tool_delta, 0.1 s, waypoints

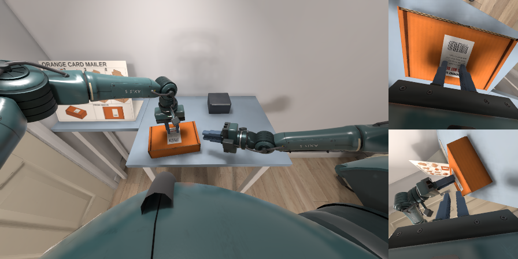R 48 407 328, -91 25 35, 17 96 -23, 14. L -95 438 382, 0 100 -1, -99 0 -17, 28. Base. Head -11 49. Camera 514, 0 75 66, 100 0 0

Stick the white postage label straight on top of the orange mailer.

R512499484498492499501 L500500508500500500500 E499500
